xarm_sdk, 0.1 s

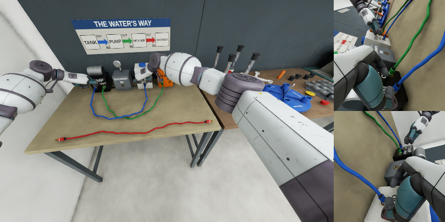R 960 230 83, 57 13 -81, -22 98 0, 16, tips 24 33 133, 25 84 135, 9 54 93. L 880 592 82, 58 2 -82, -22 97 -13, 17, tips 24 -32 133, 25 -84 135, 8 -54 93. Base. Camera 233 5 534, 69 5 -72, 7 -100 0
right.set_servo_cartesian([959.6, 230.1, 83.2, -179.9, 35.5, -167.2])
right.set_gripper_position(114)
right.move_thumb(24.3, 32.5, 133.2)
right.move_index(25.5, 83.7, 135.1)
right.move_middle(8.9, 54.1, 92.7)
left.set_servo_cartesian([880.2, 592.4, 82.5, -170.7, 34.2, -162.2])
left.set_gripper_position(118)
left.move_thumb(23.9, -32.2, 133.4)
left.move_index(25.4, -84.2, 135.3)
left.move_middle(8.3, -54.1, 92.9)
base.move(0.0, 0.0, 0.0)

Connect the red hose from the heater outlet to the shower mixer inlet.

right.set_servo_cartesian([953.4, 231.7, 104.1, -179.9, 35.3, -167.2])
right.move_thumb(24.6, 32.2, 133.2)
right.move_index(25.2, 83.5, 135.1)
right.move_middle(8.9, 54.1, 92.8)
left.set_servo_cartesian([875.3, 589.9, 104.5, -170.5, 34.1, -162.2])
left.move_thumb(24.4, -32.3, 133.0)
left.move_index(25.3, -84.7, 135.1)
left.move_middle(8.0, -54.0, 93.0)
base.move(0.1, 0.0, 0.0)
